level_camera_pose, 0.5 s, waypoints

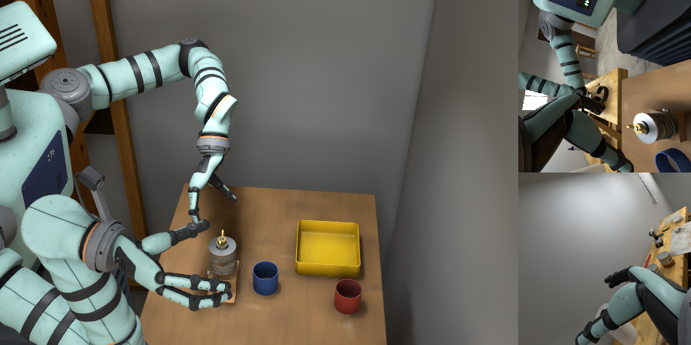R -61 503 494, 95 7 30, 29 13 -95, 81, tips 13 -10 103, 18 89 104, 3 90 105. L -90 763 872, 39 88 -29, 62 -2 78, 81, tips 13 10 103, 20 -89 104, 5 -89 105. Base. Camera 965, 0 61 79, 100 1 0
R485626374595507530529513405081t500500500i500500500m500500500 L477691468539588471562498578081t500500500i500500500m500500500 B500500500

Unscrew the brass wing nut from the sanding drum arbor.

L477691468538588473564496577081
